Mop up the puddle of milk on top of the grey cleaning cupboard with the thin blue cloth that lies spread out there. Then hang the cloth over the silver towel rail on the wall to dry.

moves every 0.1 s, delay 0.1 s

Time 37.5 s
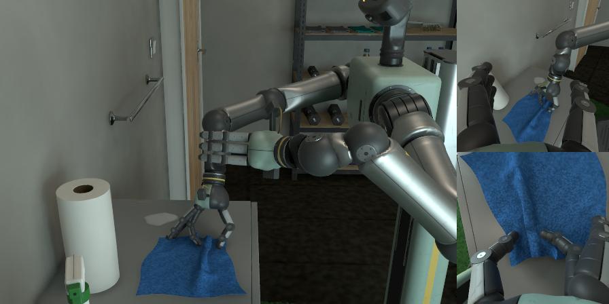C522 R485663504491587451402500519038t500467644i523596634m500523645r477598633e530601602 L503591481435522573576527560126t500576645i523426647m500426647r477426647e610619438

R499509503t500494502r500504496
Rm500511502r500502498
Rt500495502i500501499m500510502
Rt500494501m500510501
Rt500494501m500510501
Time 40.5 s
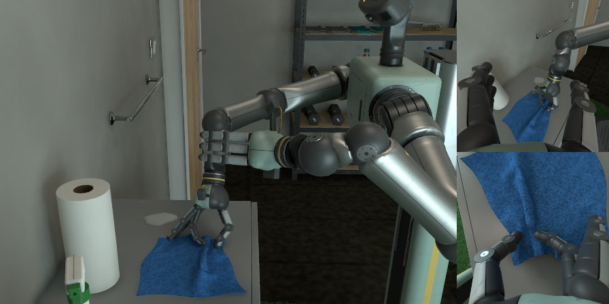C522 R485663504490587451402500519017t500475643i523591639m500510642r477597634e530601602 L503591481435522573576527559126t500576645i523426647m500426647r477426647e610619438

R496509504t500507500i500496502m500499501r500493505
R496509504t500507500i500496503m500499501
R496509503i500495503m500498500r500493505
R496509503t500507499m500497499
Rt500507499i500501499
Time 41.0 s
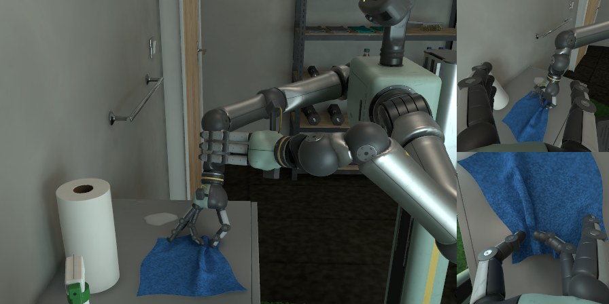C522 R484663504489587451402499519010t500480643i523585643m500508643r477594637e530601602 L503591481435522573576527559126t500576645i523426647m500426647r477426647e610619438

R497509504t500507499i500501499m500496499r500496503
R497509504t500508499i500499500m500495499
R497509504t500509498m500492498
R497509504t500509498i500497502m500491497
R497509504t500508498i500496502m500492497
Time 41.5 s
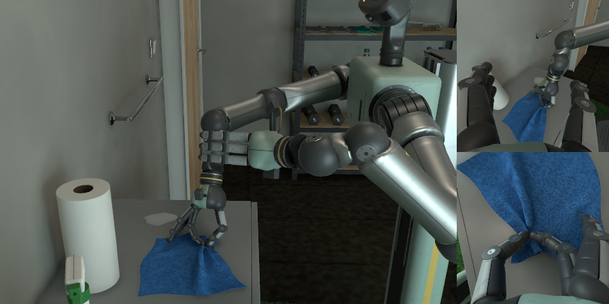C522 R482663504488587452402498519000t500487642i523583643m500502641r477593637e530600602 L503591481435522573576527559126t500576645i523426647m500426647r477426647e610619438

R497508504t500506499m500495498
Ri500499500
R498509504i500499500m500494498r500496503
R497509504t500508497i500499500m500491496
Rt500512495m500485492
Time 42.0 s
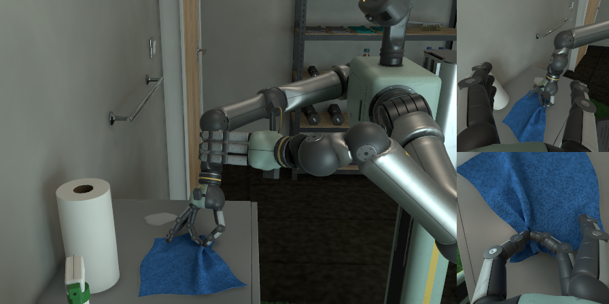C522 R482663505489587451402498519000t500488642i523579644m500501642r477593637e530600601 L503591481435522573576527559126t500576645i523426647m500426647r477426647e610619438

R497509504t500515493m500482489
R496509504t500518492m500479486
R496509504i500499500m500478486
hold
Rt500518491
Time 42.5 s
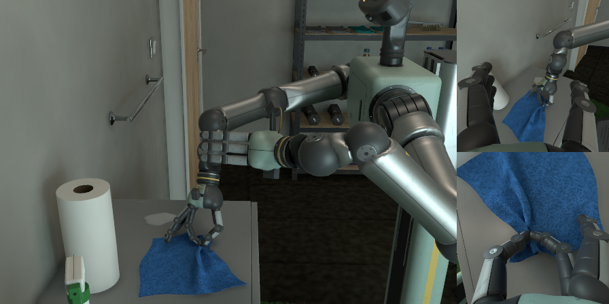C522 R480663505488587451402498519000t500489642i523578645m500501642r477593637e530599600 L503591481435522573576527559126t500576645i523426647m500426647r477426647e610619438

Rm500477485
hold
R499508504
R500502504
R501495505
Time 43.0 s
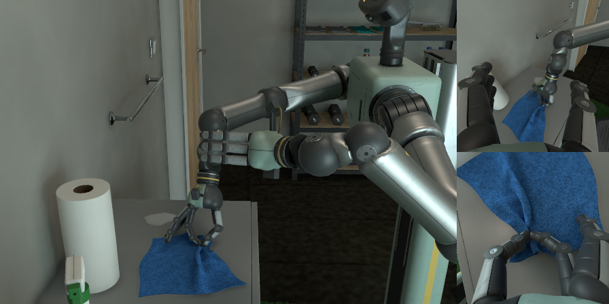C522 R480663505488587452402498519000t500489642i523577645m500501642r477593638e530599600 L503591481435522573576527559126t500576645i523426647m500426647r477426647e610619438

R503487504
R505480503t500518491
R505478502t500513495i500499501m500483491r500498501
R505480502t500514494i500500501m500482490 L502500501
R503485502t500496502i500525485m500507504r500514489
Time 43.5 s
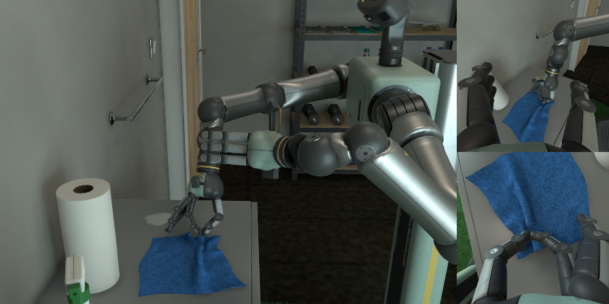C522 R481655506489587452402499520000t500490643i523577645m500501643r477588641e529596602 L503591481435522573576527559126t500576645i523426647m500426647r477426647e610619438

R502490502t500499502i500525484m500503504
R502495502t500501502m500502503
hold
Rt500504500
Rt500505500
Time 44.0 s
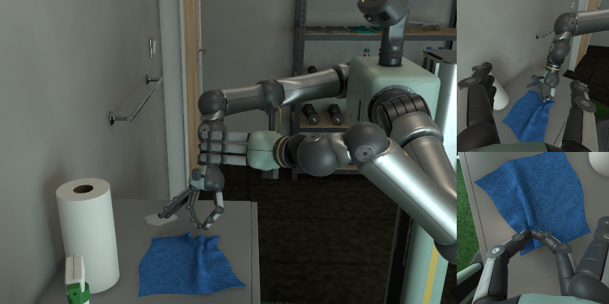C522 R482651506490587452402499520000t500489645i523602630m500505647r477602630e528594603 L503591481435522573576527559126t500576645i523426647m500426647r477426647e610619438

Rt500507497i500499500m500490495r500499500
Rt500513493i500494505m500479488r500496503
R501501500500500501500t500509495m500483492r500494505
R498502498499499503500t500495499i500498502m500500498r500498502
R495503494498497506500t500477502i500503498m500527502r500502498
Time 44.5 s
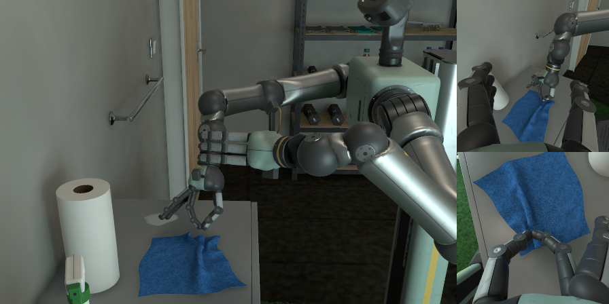C522 R482651506489587452402498519000t500492644i523597633m500504646r477598633e529594603 L503591481435522573576527559126t500576645i523426647m500426647r477426647e610619438

R493504492498496508500t500464501i500505496m500535502r500505496
R493504492498496508500i500504496m500537501
R495504494498497506500t500477499
R497502497499498504500i500502498
Rt500495499i500502498m500504499
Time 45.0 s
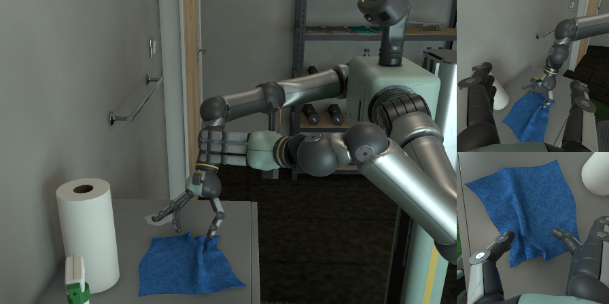C522 R478653502482583448402487513067t500457646i523599632m500542647r477603629e529596603 L503591481435522573576527559126t500576645i523426647m500426647r477426647e610619438

R501503501
R502511501i500504496
R501517501i500504496
R501518501
R502516501
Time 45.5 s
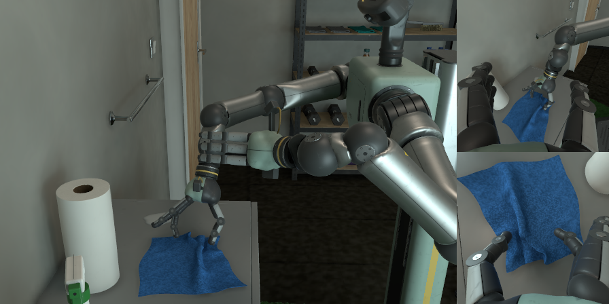C522 R477657501482583448402486513072t500454645i523599632m500544647r477603629e529598602 L503591481435522573576527559126t500576645i523426647m500426647r477426647e610619438

R502513501
R502510501
R502506501
hold
hold
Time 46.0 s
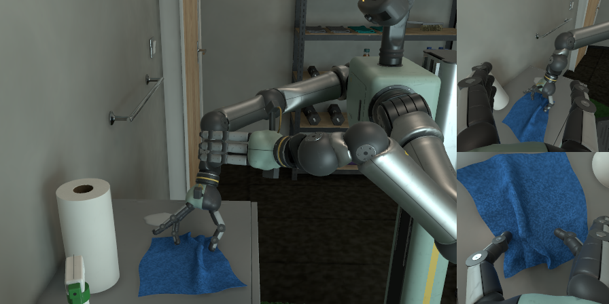C522 R478661501482583447402487513071t500455644i523599632m500544647r477603629e530601602 L503591481435522573576527559126t500576645i523426647m500426647r477426647e610619438

R498505509t500498501
R496505516501501501500
R494505523
R493505527502501502500
R492505529
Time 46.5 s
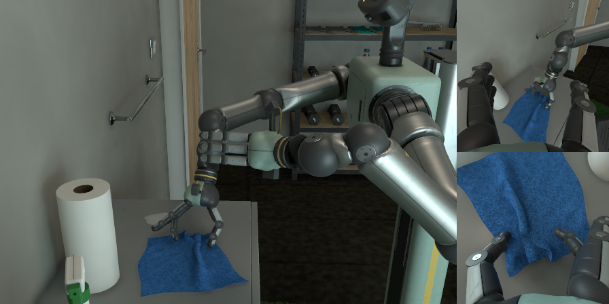C522 R476661507482583447402488514074t500453645i523599632m500544647r477603629e528602607 L503591481435522573576527560126t500576645i523426647m500426647r477426647e610619438

R492505528503501502500e495499520 L501500501
R493505527
R493505527503501502500t500502500
R492505528
R492505528503500502500t500503500
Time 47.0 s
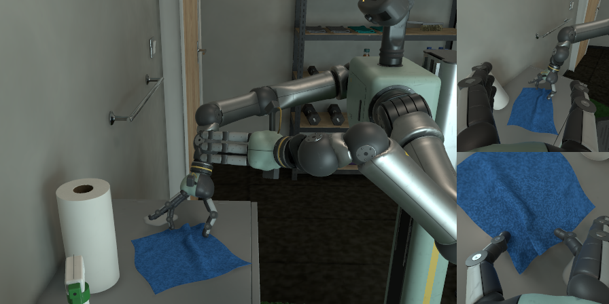C522 R471661520480584449402486516074t500452645i523599632m500544647r477603629e525603618 L503591481435522573576527559126t500576645i523426647m500426647r477426647e610619438

R493505528
R493505528502501502500t500503500
R493505527502501502500
R493505527503501502500
R493505528503501502500
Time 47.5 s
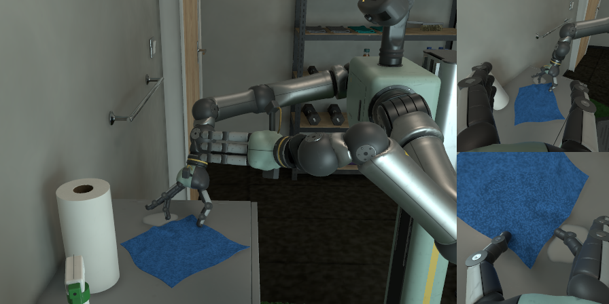C522 R467661532478584451403485517073t500454645i523599632m500544647r477603629e523604628 L503591481435522573576527559126t500576645i523426647m500426647r477426647e610619438

R493505528e499497518
R493505527502500502500
R492505528503501502500t500502501
R493506528
R493506528503501502500
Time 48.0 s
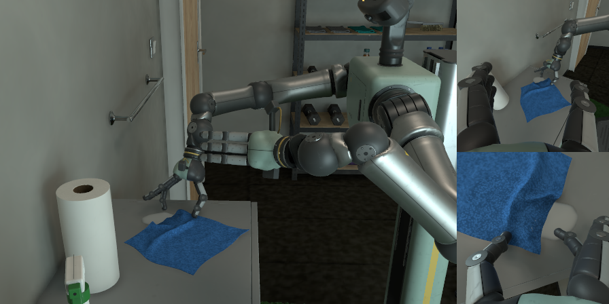C522 R463661545476585454403483519072t500454645i523599632m500544647r477603629e523603637 L503591481435522573576527559126t500576645i523426647m500426647r477426647e611619438

R493506528
R493506528t500502500
R493506528503501502500
R493506528
R493506526t500501500
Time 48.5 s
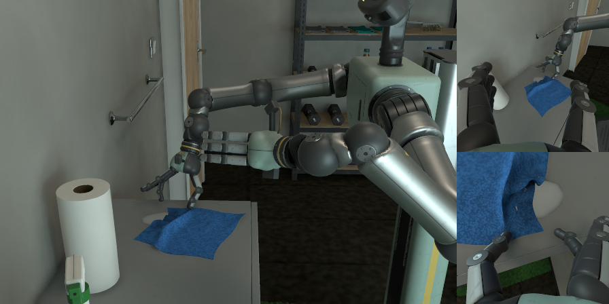C522 R459660558475586456404482520071t500455645i523599632m500544647r477603629e523603646 L503591481435522573576527559126t500576645i523426647m500426647r477426647e611619438

R494506524502500502500
R495506520
R497506516503500502500
Rt500500501
R500506506502500501500
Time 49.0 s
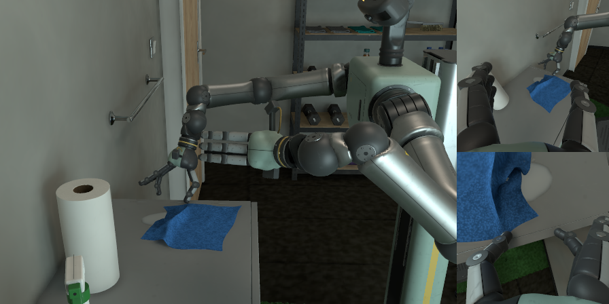C522 R456660566473586457404481521071t500455645i523599632m500544647r477603629e524603651 L503591481435522573576527559126t500576645i523426647m500426647r477426647e610619438

hold
Rt500499500
R501505504
R502498504
R505489503501498500500e499490502
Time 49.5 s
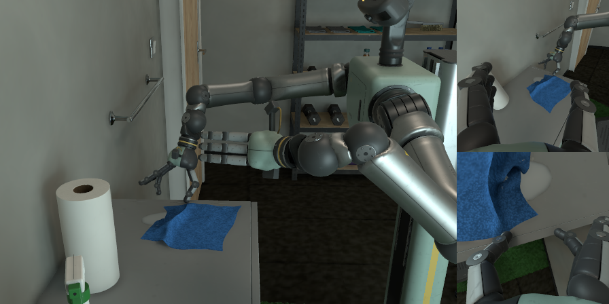C522 R456660567474587458404481521071t500455645i523599632m500544647r477603629e524603651 L503591481435522573576527560126t500576645i523426647m500426647r477426647e611619438

R512476496501496500500e497483499
R520471490501495499500e496483495
R528480479500494498500e497489492
R534494472500495497500 L501501501
R536500469500495497500
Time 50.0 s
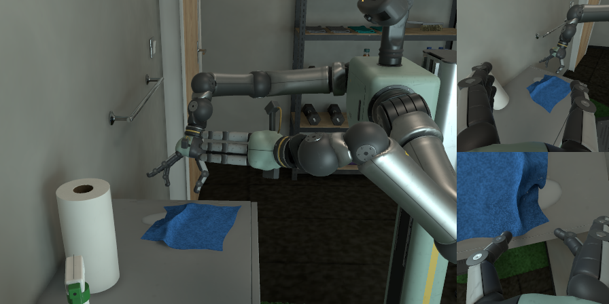C522 R465650561479588457402483513072t500455645i523599632m500544647r477603629e523597651 L503591481435522573576527560126t500576645i523426647m500426647r477426647e611619438

R536502468500495497500
R535504470500495497500
R534507472501495498500 L502500501
R524513480500497499500
R514519488500498499500
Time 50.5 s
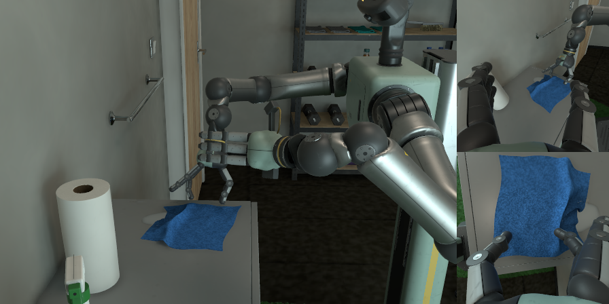C522 R484653545487589457401487504072t500454645i523599632m500544647r477603629e523600643 L503591481435522573576527559126t500576645i523426647m500426647r477426647e610619438

R507521495
R503518500
R502514502
R501511502
R500506507
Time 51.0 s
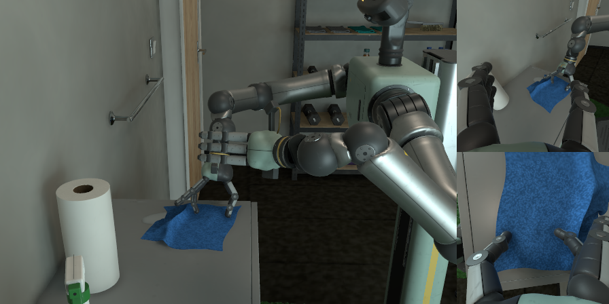C522 R486661543488589456401488503072t500455645i523599632m500544647r477603629e523605641 L503591481435522573576527559126t500576645i523426647m500426647r477426647e610619438

R500506513
R500505518
R500505520
R500505520
R500505520t500499500e502499515
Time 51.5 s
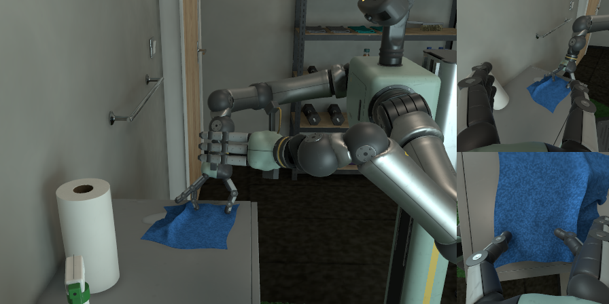C522 R486661549489589456401489504072t500454645i523599632m500544647r477603629e524606646 L503591481435522573576527559126t500576645i523426647m500426647r477426647e611619438

R500505519e502498515
R500505520
R500505520
R500505519
R500505519
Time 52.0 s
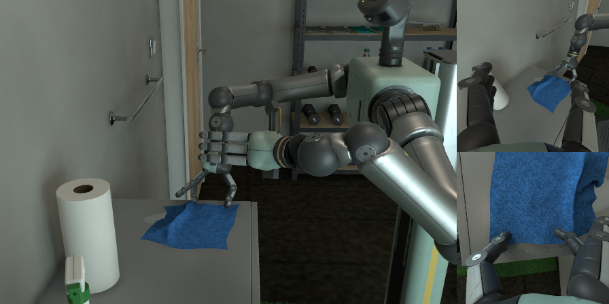C522 R485661558489589456401489504073t500454645i523599632m500544647r477603629e525606654 L503591481435522573576527559126t500576645i523426647m500426647r477426647e610620438

R500505518
R500505516
R501505513
hold
R501505505t500501501
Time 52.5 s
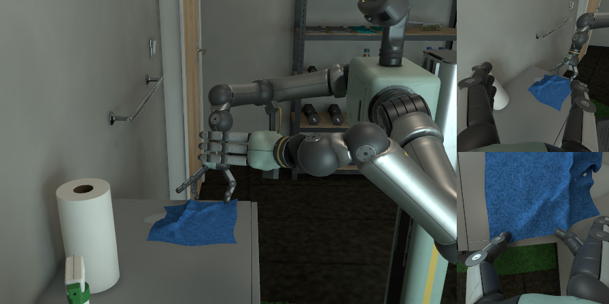C522 R485661565489589456401489504073t500454645i523599632m500544647r477603629e527607660 L503591481435522573576527559126t500576645i523426647m500426647r477426647e610619438

hold
hold
R501501504501497503500
R502495504500493504500t500498500m500502500
R502487504499489506500t500494500m500505500
